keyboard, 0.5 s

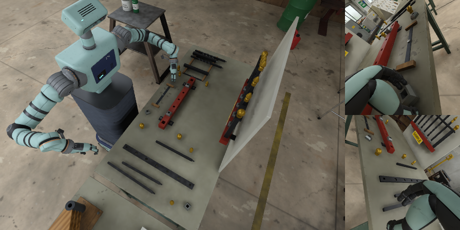R -383 874 335, 0 100 0, 99 0 12, 39, tips 12 13 105, 20 65 106, 6 65 105. L 36 1001 990, 0 100 0, -18 0 98, 46, tips 12 -10 105, 20 -68 105, 5 -69 105. Base. Camera 1015, 3 84 54, 100 -4 0

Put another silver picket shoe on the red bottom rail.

R> x1 L> x17 thumb 0 -9 0 index 0 9 0 middle 0 9 0
